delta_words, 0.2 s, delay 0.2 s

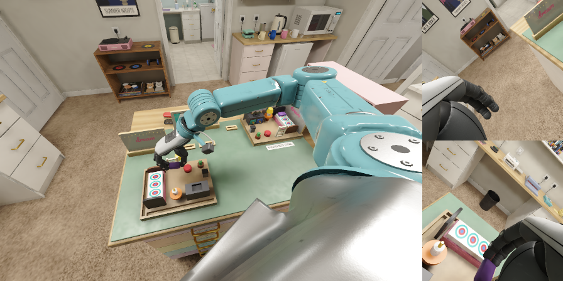R -118 413 280, 1 100 0, -99 1 -11, 32, tips 15 23 124, 24 70 125, 7 70 125. L -459 337 -18, 0 100 1, 37 1 -93, 60, tips 15 -9 125, 24 -84 125, 7 -84 125. Base. Head -42 47. Camera 533, 0 73 68, 100 0 0

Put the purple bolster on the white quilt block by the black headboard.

R left 51 down 18 near 62 ccw 6 close 15t501510498i499494499m500495498 L right 0 tipaway 0 close 1t500499500i500501500m500501500 B500500500
